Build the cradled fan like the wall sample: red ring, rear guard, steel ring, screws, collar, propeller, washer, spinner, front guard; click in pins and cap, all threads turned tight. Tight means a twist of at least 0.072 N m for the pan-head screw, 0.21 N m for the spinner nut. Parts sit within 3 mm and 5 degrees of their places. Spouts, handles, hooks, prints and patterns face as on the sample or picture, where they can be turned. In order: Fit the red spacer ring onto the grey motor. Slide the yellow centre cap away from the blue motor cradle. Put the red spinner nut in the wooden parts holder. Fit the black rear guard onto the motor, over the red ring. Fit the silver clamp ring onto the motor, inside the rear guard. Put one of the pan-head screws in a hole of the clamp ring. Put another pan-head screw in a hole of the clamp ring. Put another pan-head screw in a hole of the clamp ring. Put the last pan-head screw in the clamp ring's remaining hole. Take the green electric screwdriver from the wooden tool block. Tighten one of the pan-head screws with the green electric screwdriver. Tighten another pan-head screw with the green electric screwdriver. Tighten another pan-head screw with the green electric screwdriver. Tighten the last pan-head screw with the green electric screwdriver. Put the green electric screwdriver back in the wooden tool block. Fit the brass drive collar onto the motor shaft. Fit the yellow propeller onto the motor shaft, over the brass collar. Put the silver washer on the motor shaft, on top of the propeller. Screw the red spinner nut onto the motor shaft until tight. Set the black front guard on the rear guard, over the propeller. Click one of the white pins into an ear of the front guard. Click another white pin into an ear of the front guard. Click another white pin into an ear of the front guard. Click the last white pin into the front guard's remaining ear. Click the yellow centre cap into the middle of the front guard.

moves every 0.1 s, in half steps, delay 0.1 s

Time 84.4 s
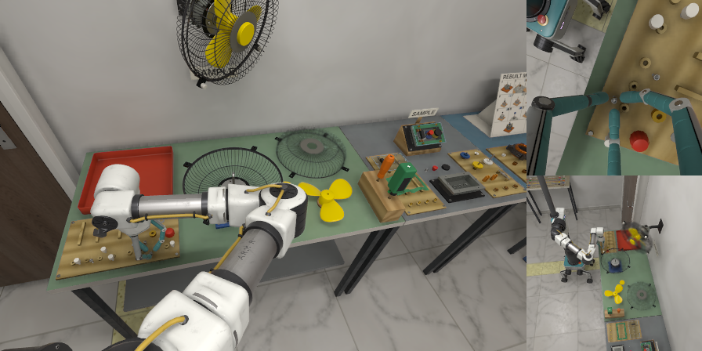C546 R423698350500600499490501600018t500485700i513508700m487508700e513620334

hold
hold
hold
Rt500503500i497498500m503498500
Rt500505500i495497500m505497500
Rt500505500i495497500m505497500
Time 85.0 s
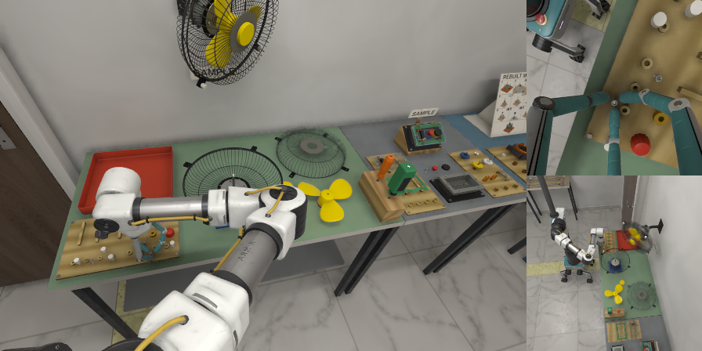C546 R423699350500600500490500600016t500485700i513507700m487507700e513621333

Rt500505500i495497500m505497500
Rt500505500i495497500m505497500
Rt500503499i496497498m504497498
R500496498t500503498i495497497m505497497
R500482500
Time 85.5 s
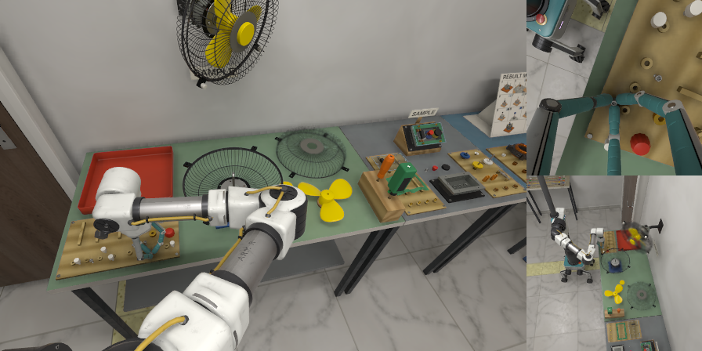C546 R423699350500600500490500600006t500490700i508505700m492504700e513621333

R502462501
R515440511500502500500
R530424521
R549410537500504500500
R564400549500506500500e555438480
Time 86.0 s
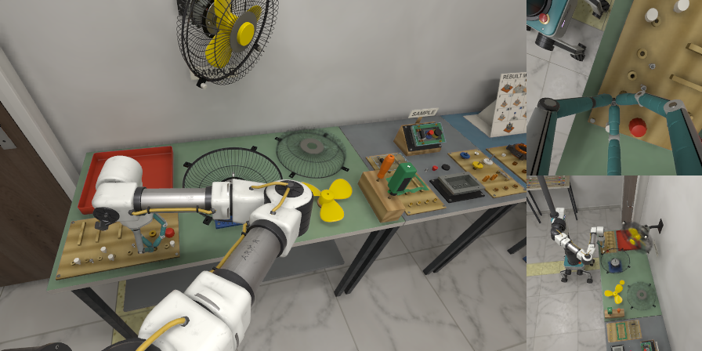C546 R426690352500600500491500600005t500490699i508504700m493504700e515618333

R577394557500506500500e558434475
R581390560500508500500e553432474
R584390561500508498500
R582390561500508498500
R582390561500506498500
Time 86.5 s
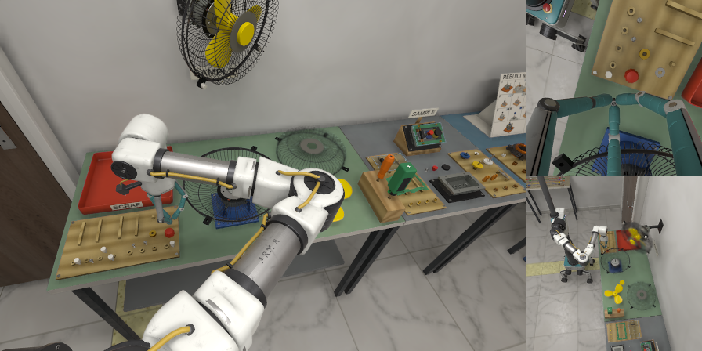C546 R442669364500600500496500600005t500490699i508504700m493504700e525605329

R582390561500506500500
R584390561500508500500
R584392561500508500500
R589402566500508500500
R595416573501508498500
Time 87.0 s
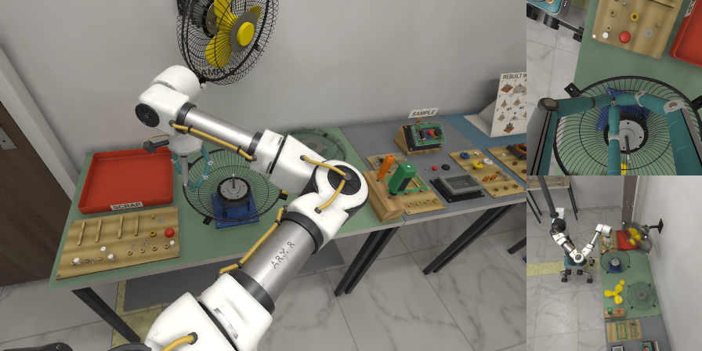C546 R459648377499600499501501600005t500490699i508504700m493504700e531596325

R605446578501508498500e515478486
R610474581501508498500e512488489
R607518578500508500500e513506488
R597556570500508500500
R579594556
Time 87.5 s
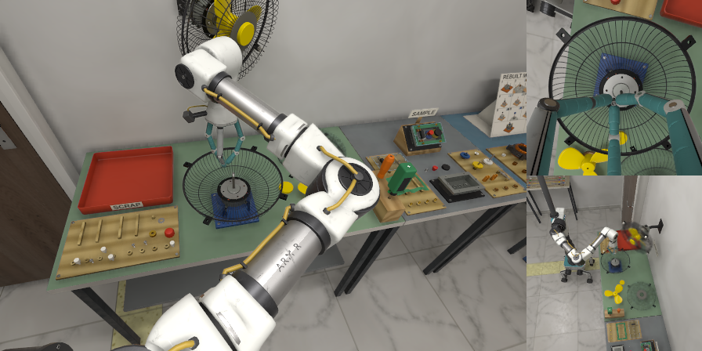C546 R479642393499600499506501600005t500490699i508504700m493504700e534591322

R563614546501506498500
R548620535503506497500
R540612527503506497500
R530594521502506500500
R522572515e500526498
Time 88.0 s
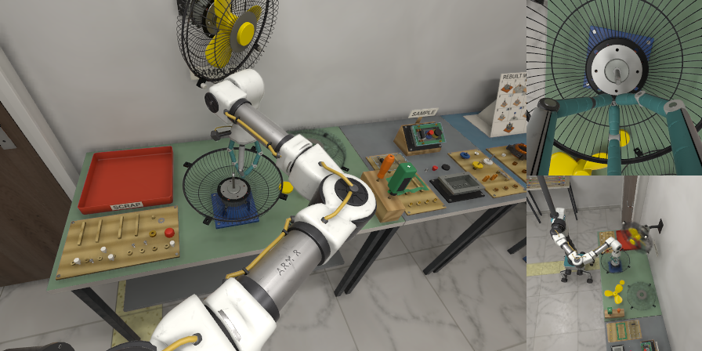C546 R491664401500600499510501599005t500490699i508504700m493504700e535600321

R513544509e500512498
R505522503
hold
hold
hold
